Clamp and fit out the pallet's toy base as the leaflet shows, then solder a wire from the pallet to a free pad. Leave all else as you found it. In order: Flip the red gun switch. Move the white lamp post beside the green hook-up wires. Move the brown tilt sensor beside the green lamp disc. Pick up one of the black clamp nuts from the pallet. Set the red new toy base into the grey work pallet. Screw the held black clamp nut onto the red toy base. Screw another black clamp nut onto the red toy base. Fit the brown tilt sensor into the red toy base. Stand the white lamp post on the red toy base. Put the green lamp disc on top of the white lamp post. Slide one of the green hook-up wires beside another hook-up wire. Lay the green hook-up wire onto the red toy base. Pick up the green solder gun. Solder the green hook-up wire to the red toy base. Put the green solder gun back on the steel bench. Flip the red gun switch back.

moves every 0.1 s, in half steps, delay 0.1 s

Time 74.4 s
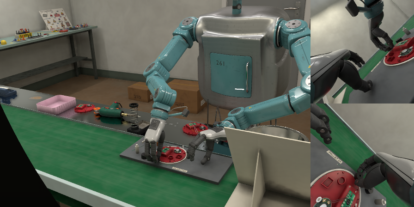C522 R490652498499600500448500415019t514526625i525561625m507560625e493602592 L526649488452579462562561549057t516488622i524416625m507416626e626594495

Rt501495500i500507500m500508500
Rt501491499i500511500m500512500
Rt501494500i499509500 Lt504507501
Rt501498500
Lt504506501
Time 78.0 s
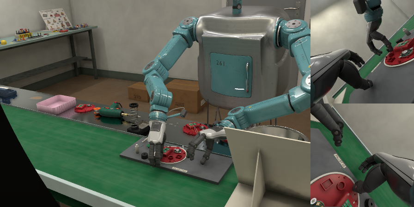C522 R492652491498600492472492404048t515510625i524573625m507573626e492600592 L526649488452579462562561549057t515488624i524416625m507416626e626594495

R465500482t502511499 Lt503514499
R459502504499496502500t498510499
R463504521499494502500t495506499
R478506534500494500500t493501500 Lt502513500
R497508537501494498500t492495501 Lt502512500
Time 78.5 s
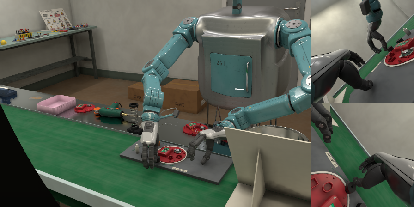C522 R486651490498600491477490403029t521529623i524573625m507573626e492598590 L526649487452579462562561549058t516489624i524416625m507416626e626594495

R519508530501494498500t493490502
R534508516501494498500t497487502
R538506496501494498500t501487502
R537504479501494498500t506491501 Lt504511499
R523502467t509497501
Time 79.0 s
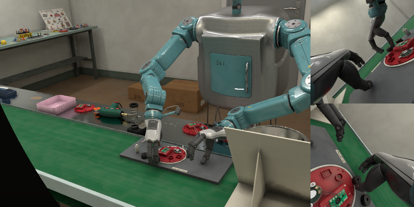C522 R491652495498600491482491402043t507515624i524573625m507573626e488601595 L526649488452579462562561549057t515489624i524416625m507416626e626594495

R505502461500496500500t510504500
R484500467500494500500t506509500 Lt504510500
R467500479499494502500t502512500 Lt504509500
R459500498499496502500t498512499 Lt503508500
R459502517500496500500t495508499 Lt503508500
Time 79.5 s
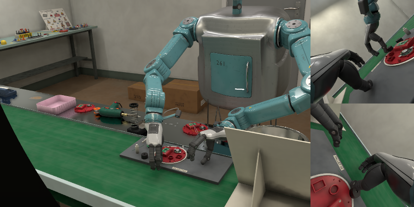C522 R490651488499600491486491401039t523519625i524573625m507573626e494597588 L526649487452579462562561549057t516488623i524416625m507416626e626594495

R472506532500494500500t493502500 Lt503507500
R493508539500494500500t492497501 Lt503506500
R515508534503494500500t494492501
R533508523503494500500t497488502 Lt504505501
R541504502501494498500t501489502e500504503 Lt504504501
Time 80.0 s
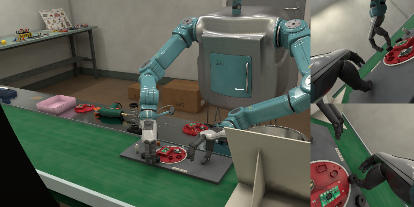C522 R487651495498600491491491401031t510527623i524573625m507573626e488599595 L526650488452579462562561549057t515488622i524416625m507416626e626594495

R543504484500494497500t506490502e512496484 Lt504504501
R526500467498494499500t509497501 Lt505504501
R509500460t509503500
R488500463500496500500t507510500 Lt504504501
R467500474500494500500t502511499
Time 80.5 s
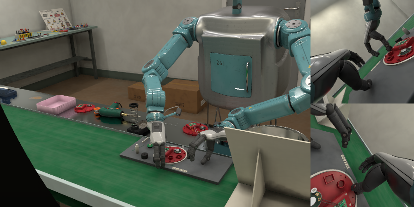C522 R494652490499600491496491400046t518512625i524573625m507573626e491598591 L526650488452579462562561549055t516486622i524416625m507416626e626594496

R459500496500494500500t498508499
R458504514500496500500t495506499 Lt503506502
R471506530500496500500t493500500
R490506539500494500500t495497500 Lt503506502
R514506536500494500500t497494501 Lt503507501
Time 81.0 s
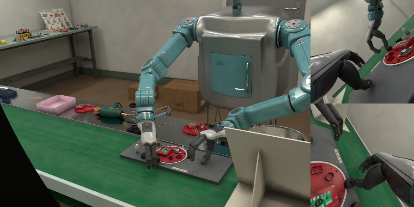C522 R486651491500600491500491400031t515527623i524573625m507573626e491596590 L526649488452579462562561549055t516486623i524416625m507416626e626594495

R531506525503494500500t499493501 Lt503507501
R540504503501494498500t502494501 Lt503508501
R540502485500494500500
R529500470498494499500t506501501
R509498460500496500500t505504500 Lt504509501
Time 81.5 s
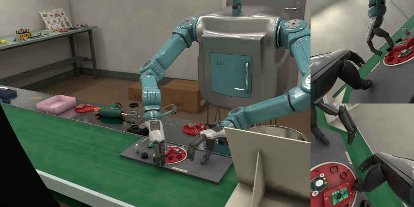C522 R494652494500600491506491401044t513514625i524573625m507573626e488599594 L526649488452579462562561549055t515487623i524416625m507416626e626594495

R486500461500496500500t502506500
R470500471500494500500t499508499 Lt503510501
R460502491503494500500 Lt503510501
R460506510504494501500t495502500 Lt503511501
R469506526507496501500t495498500
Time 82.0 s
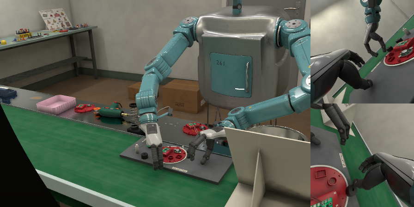C522 R490651488501600492511492401033t518525624i524573625m507573626e495595585 L526649488452579462562561549056t516487624i524416625m507416626e626594495

R485508538510496501500t496495501
R507506541510494501500t498494501 Lt503511500
R522504538508494499500t500494501 Lt503512500
R519502524t502496500
R505502510503500500500t502499500
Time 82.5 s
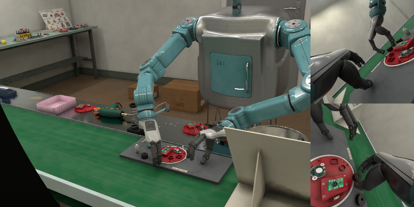C522 R490652498500600499515499401038t513520625i524573625m507573626e488597592 L526649488452579462562561549056t515488624i524416625m507416626e626593495

Lt503513500
Rt501501500
Lt503514500
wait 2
Rt500505500i500495500m500494500 Lt503514499
hold
Rt500505500i500495500m500494500 Lt503515499
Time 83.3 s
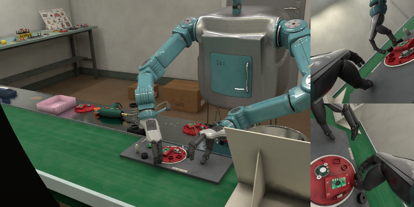C522 R490652499500600500515500401037t515521624i524572625m507572626e488597593 L526649488452579462562561549057t515488625i524416625m507416626e626593495

Rt500505500i500495500m500494500
Rt500505500i500495500m500494500
Rt500505500i500495500m500494500 Lt502514499
Rt500500499i500495500m500494500
Rt500499500i500495500m500498500
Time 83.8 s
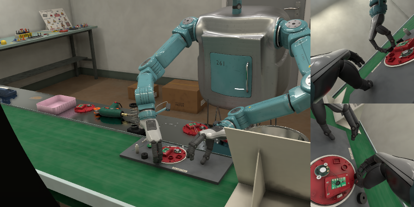C522 R490652499500600500515500401021t515527625i524564626m507562626e488597593 L526649487452579462562561549058t515489624i524416625m507416626e626593495

Ri500494500m500499499
Rt500505499i500498499m500496498 Lt503512500
Rt501512497i499497498m499493497
Rt502517495i499494497m499491496 Lt503511500
Rt501513497i499495498m499493497 Lt503511499
hold
R498502499500502500500e494494500
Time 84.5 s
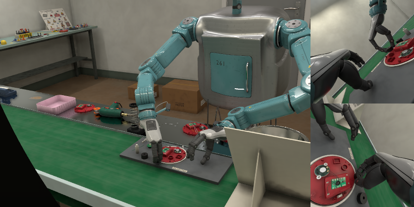C522 R490652498500600500515500401017t515528624i524561625m506560625e488597593 L526649488452579462562561549057t515489623i524416625m507416626e626594495

R498502499500512500500 Lt503509500
R498500499500522500500
R498500499500530500500 Lt503508500
R498502499500534500500 Lt503507500
R498502499500534500500
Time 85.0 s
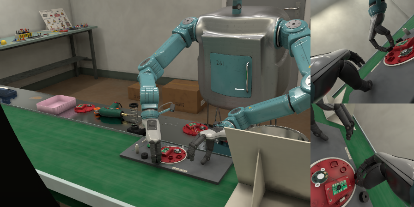C522 R490652498500600500498500400017t514529624i524560625m506560626e487597594 L526649488452579462562561549057t515488622i524416625m507416626e626594495

R498500499500534500500 Lt503506500
R500500497500534500500t504512497i498495498m500493497 Lt503505501
R500500497500534500500t506513496i498494498m500492497 Lt503505501
R498500499500534500500t507515496i498493498m500491497 Lt503504501
R498502499500534500500t508516496
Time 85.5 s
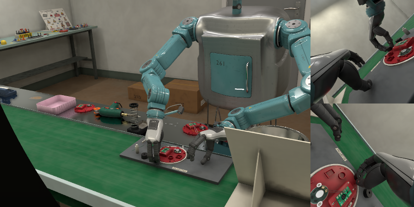C522 R490652498500600500467500406016t511529624i524561625m506559625e489599594 L526650488452579462562561549055t515487622i524416625m507416626e626594495

R501502498500534500500i498492498
R503500497500534500500
R503502497500534500500 Lt504504501
R503502497500534500500
R503502497500530500500t510516495i499493497
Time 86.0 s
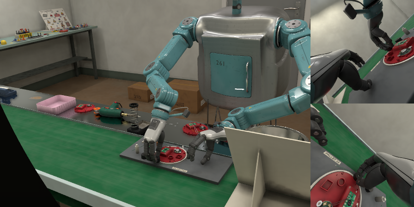C522 R490652499499600500439500421014t510530624i523560625m506558625e493601591 L526650488452579462562561549055t515486622i524416625m507416626e626594495

R504502495500526500500 Lt503505502
R504502495501516498500t512516495m500495497e512494486 Lt503506502
hold
R504500495t514516495i498492497
Lt503507501
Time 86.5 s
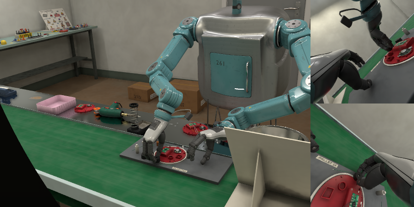C522 R490652499500600500428500431013t509531623i524560625m507557625e496601588 L526649488452579462562561549055t515486623i524416625m507416626e626594495

Rt511512497i498494498m499496498 Lt503508501
R505500494498500499500t504504499i499498499m500499499
Rt500499500i500501500m500501500
Rt500499500i500501500 Lt503509502
Rt501498500i500502500m500502500
Rt502498500i500503500m500503500 Lt503510501
Rt503495500i500506500m500508500
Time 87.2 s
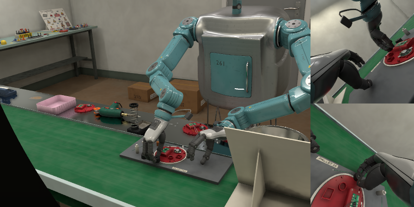C522 R490652499500600500427499431017t508528623i524562625m506559625e496601588 L526649488452579462562561549055t515487624i524416625m507416626e626594495

Rt506492501i500508501m500513500 Lt503511500
Rt507492501m500512500
Rt504497501i500504500m500506500 Lt502512500
Rt502501500m500501500
Rt500503500m500498500 Lt502513500
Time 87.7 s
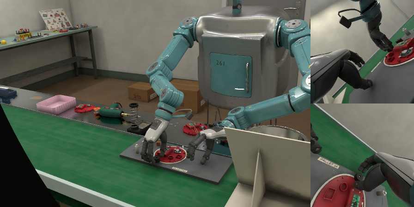C522 R490652498500600500428500431037t515520624i524570625m506573625e496601588 L526649488452579462562561549056t515487624i524416625m507416626e626594495

R497500500
R493480505500492500500t500501500 Lt502513500
R488462508500482500500 Lt502514500
R477468517500462500500
R466482526501446498500
R459490531501440498500e441484555 Lt503514499
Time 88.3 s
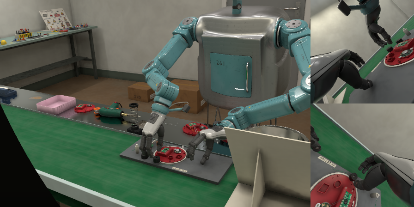C522 R488646500500600499439499421034t515522624i524571625m506571625e490599593 L526649488452579462562561549057t515488625i524416625m507416626e626593495

R461492529500440500500
R465494528500444500500 Lt503514499
R469494523501452498500 Lt502514499
R474496517501464498500
R482498511500474500500
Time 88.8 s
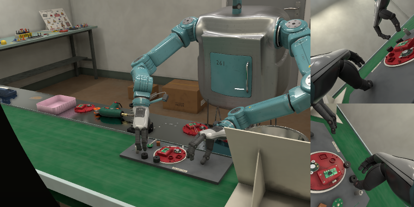C522 R479643508500600500486500401034t515522624i524571625m506571625e478595605 L526649488452579462562561549057t515489624i524416625m507416626e626593495

R490500505500486500500
Lt502512500
hold
Lt502511500
hold
hold
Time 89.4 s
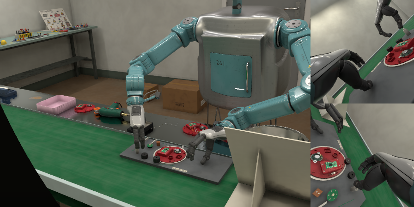C522 R476643510500600500498500400034t515522624i524571625m506571625e477594606 L526649488452579462562561549057t515488624i524416625m507416626e626594495

hold
hold
Lt503511500
R500502500
hold
Lt503510500
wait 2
R505522491t500499500i500502500m500502500
R513540485 Lt503510500
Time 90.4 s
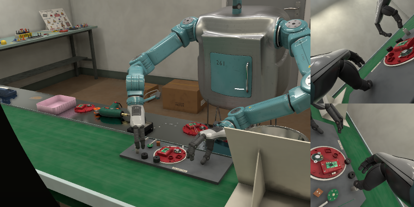C522 R477643510500600500497500400034t515522624i524571625m506571625e476594606 L526649488452579462562561549057t515488623i524416625m507416626e626594495

R512546486
R505540491
R501534496 Lt503509500
R500524497
R500514500
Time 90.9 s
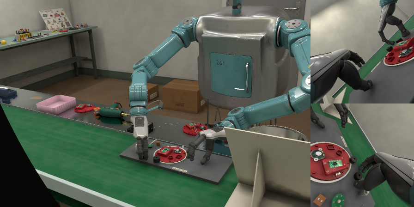C522 R479653508500600500498500400037t515521624i524573625m506573625e480598603 L526649488452579462562561549056t515488623i524416625m507416626e626594495

hold
Lt503508500
R498504499
Rt501502500i500498500m500498500
Rt501505500i500496500m500496500 Lt503507501
Rm500496500
Ri500496500m500496500 Lt503506501
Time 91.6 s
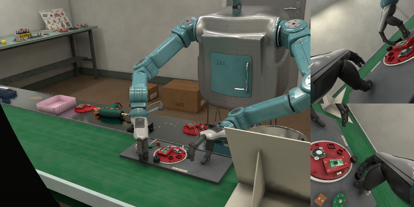C522 R479654508500600500498500400033t515522624i524570625m506570625e481599603 L526649488452579462562561549056t516487622i524416625m507416626e626594496

Rt500505500i500496500m500496500
Ri500496500m500496500 Lt503506501
Rt500506500i500496500m500496500
Rt500507499i500496500m500496500
Rt501507499i500496500m500496500 Lt503507501
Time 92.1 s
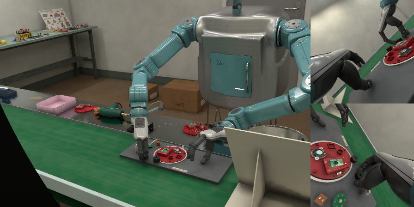C522 R479654508500600500498500400026t515524625i524564625m506565625e481599603 L526650488452579462562561549055t515486623i524416625m507416626e626594496

Rt501507499i500496500m500495500
Rt500506500i500496500m500495500 Lt503508501
Rt500501500i499500500m500495500
Rt501506498i499499499m500499499 Lt503509501
Rt502514496i499495498m500496497
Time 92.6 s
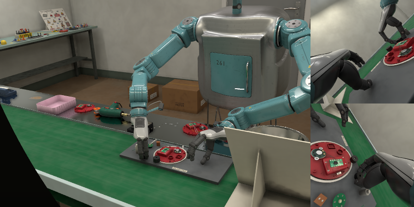C522 R479654508500600500498500400019t515526625i524561625m506559626e481599603 L526649488452579462562561549055t515486623i524416625m507416626e626594496

Rt502521493i499492497m499494496 Lt502509501
Rt502521494i499491498m499492497 Lt502510501
Ri498491497m499492497
hold
Lt502511501
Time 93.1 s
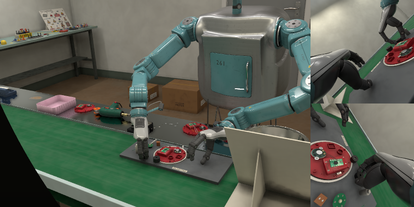C522 R479654508500600500498500400016t515529624i524561625m506559625e481599603 L526649488452579462562561549055t515487623i524416625m507416626e626594496

hold
hold
R501480498500498500500 Lt502512501
R511460502500492500500
R540462512500478500500
R571480522501462498500e485494517 Lt502513500
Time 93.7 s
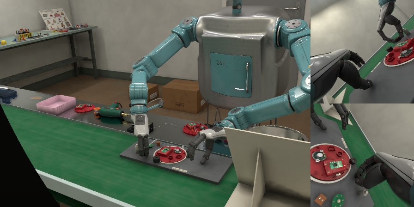C522 R480650508499600500500500400016t515530624i524561625m506559625e480598604 L526649488452579462562561549056t515487625i524416625m507416626e626593495

R584494529501452498500
R587498528501450498500
R587500528501452498500 Lt503514499
R584500529501454498500
R574502525501458498500 Lt503515499
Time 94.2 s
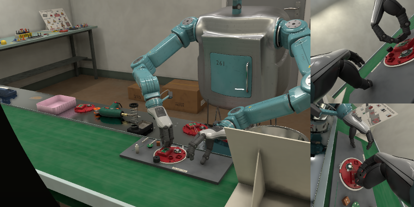C522 R501646516500600500539500408016t515530624i524561625m506559625e478598607 L526649488452579462562561549056t515488625i524416625m507416626e626594495

R562504520501464498500
R540512512500478500500
R519520506500490500500
R504516501501496498500t501518494
Lt502514499
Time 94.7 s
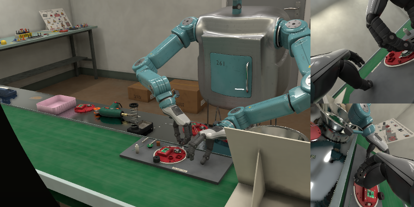C522 R515648521499600499562500421016t515530624i524561625m506559625e479600607 L526649488452579462562561549057t515489624i524416625m507416626e626594495

hold
hold
Lt502513500
Lt502512500
Lt502511500
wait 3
R500504497498500499500
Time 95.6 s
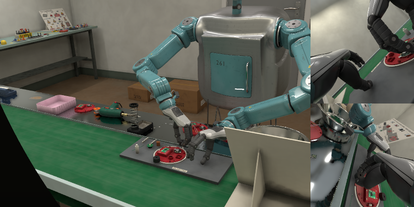C522 R515649521500600500562500422015t514530624i524561625m506559625e480600607 L526649488452579462562561549057t515488624i524416625m507416626e626594495

R500504497498500496500
R500506497497500495500 Lt503511500
R500510497497500495500
R500512497
R498512499 Lt503510500
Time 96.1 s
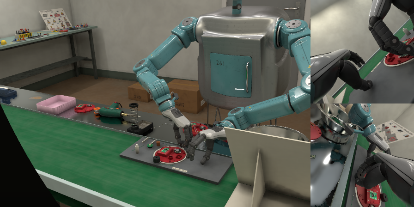C522 R516650520503600498562496422016t514530624i524561625m506559625e480602608 L526649488452579462562561549057t515488624i524416625m507416626e626594495

R498512499t501512497i499492498m500494497
R498510499
hold
Rt501513496 Lt503510500
Rt501516496i498491497m500493497
Rt502517495
R500504500500502500500t502518494i498490496m500492496
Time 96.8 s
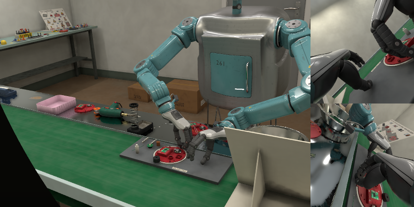C522 R516652520503600498562496422016t514529624i523561625m506559625e481602608 L526649488452579462562561549056t515488623i524416625m507416626e626594495

R500504500500514500500 Lt503509500
R500504500500528500500
R498504499500542500500
R498504499500550500500 Lt503508500
R498502499500554500500
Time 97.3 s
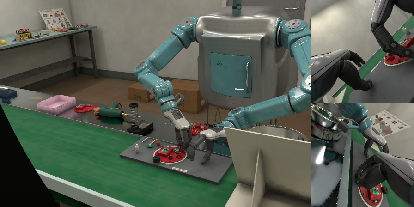C522 R516652520502600497542496410016t513529624i523560625m506560624e480604610 L526649488452579462562561549056t516488623i524416625m507416626e626594495

R498502499500556500500 Lt503507501
R500504500500556500500 Lt503507501
R500502497498556499500e524526500 Lt503506501
R500502497498548499500 Lt503507501
R500502497500538500500
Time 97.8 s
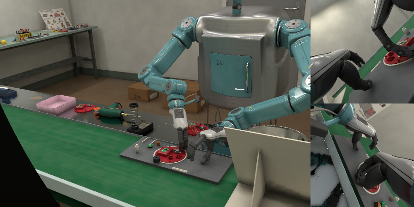C522 R516652520501600496493496400016t513529624i523560625m506560624e485611612 L526649488452579462562561549055t515487623i524416625m507416626e626594495

R500502497500522500500t504518495i499491497 Lt503508501
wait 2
Rt504514497i499493498m500494498 Lt503509501
Rt501505499i499498499m500498499
Rt500499500i500501500m500501500
Ri500501500m500501500 Lt502510501
Rt500499500i500502500m500502500
R498502499t500498500i500503500m500502500
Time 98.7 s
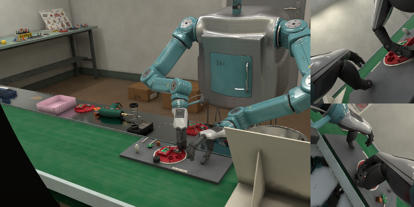C522 R516652520500600496480496402019t512527624i524561625m506561625e488613611 L526649488452579462562561549055t515487623i524416625m507416626e626594495

Rt501495500i500507500m500508500
Rt502491500i500510500m500513500 Lt502511501
Rt502494500m500514500
Rt502498500m500512500 Lt502512501
Rm500510501
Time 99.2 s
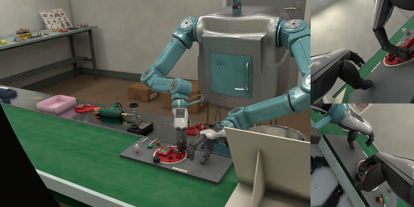C522 R516652520501600496481496402037t514519624i524572625m506571624e488613612 L526649488452579462562561549056t515487624i524416625m507416626e626594495

hold
R498504496m500504502 Lt502513500
R510504480502498501500i500501501m500501502
R520502462503496503500m500500502 Lt502514500
R514502457499494502500m500499501
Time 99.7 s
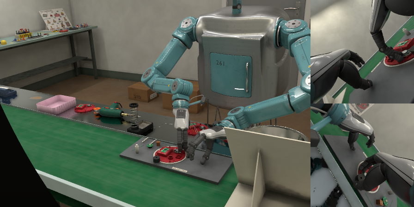C522 R517652518500600496481496402041t515520624i524573625m506578625e489613610 L526649488452579462562561549056t515488624i524416625m507416626e626594495

R496500459493494502500m500497500 Lt502514499
R477500472493496502500m500496499
R466498484493496502500t498503500 Lt502515499
R460500500496496502500t495503500m500498500
R454502516499496502500
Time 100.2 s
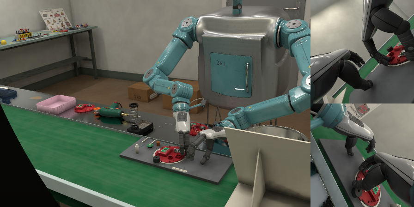C522 R517652510500600491487491401037t520521624i524574626m508573625e491612605 L526649487452579462561561549057t516488624i524416625m507416626e626594495

R458502530500496503500t493500500m498500500
R470504537502498504500t491496500m496499499 Lt499515499
R495508536503498503500t488490501e485500526 Lt497515499
R524512527503496500500t490481503m499500500
R535510512503494500500t494473504m501500500
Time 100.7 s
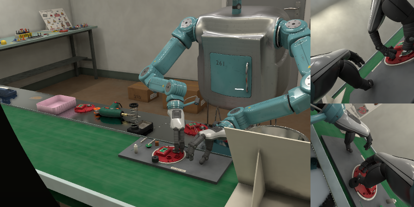C522 R513651515499599490491490401017t512541619i524574626m505573625e486611611 L525649488451579462561561550057t518488624i524416625m507416626e625594495

R540508497503494500500t498468505 Lt498514499
R534508485503494497500t501465505 Lt499513499
R523508477503494497500t508464505
R502510480503494497500t513466504
R480512490t513470502 Lt499513500
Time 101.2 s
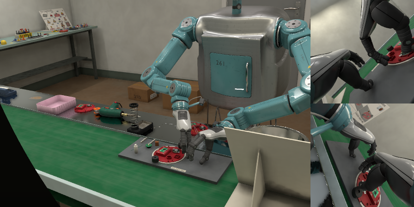C522 R518650510499599490497490401034t503524623i524574626m507573625e489611606 L525649488452579462561561550056t518488623i524416625m507416626e625594496

R466512505503498500500t515475500 Lt498512500
R466514523503496500500t512479499
R475516537503494500500t506480499 Lt498511499
R490516547503494500500t499478500 Lt498511499
R507516546503494500500 Lt498510499
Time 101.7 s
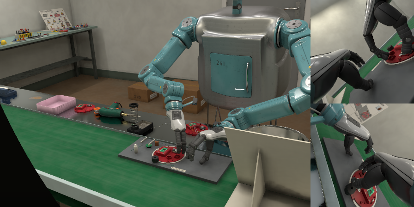C522 R513650511500599490501490401033t527526623i524574626m507573625e486609607 L526650488451579462561561550056t519487622i524416625m507416626e625594496

R521518540t494468501
R531516525504494501500t493460501
R527514508504494501500t489461500 Lt497509500
R523502477500492500500t492502500
R509500465500494500500t495520501e506488468
